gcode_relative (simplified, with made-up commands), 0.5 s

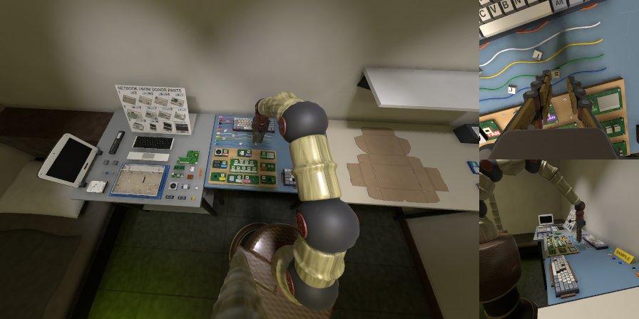R 594 383 62, 0 0 -100, 16 -99 0, 26. Base. Camera 35 227 919, 40 20 -90, 46 -89 0

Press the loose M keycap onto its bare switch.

G91 G1 X1.0 Y6.1 Z-15.7 A-0.1 B-0.2 C-0.6 S26.0
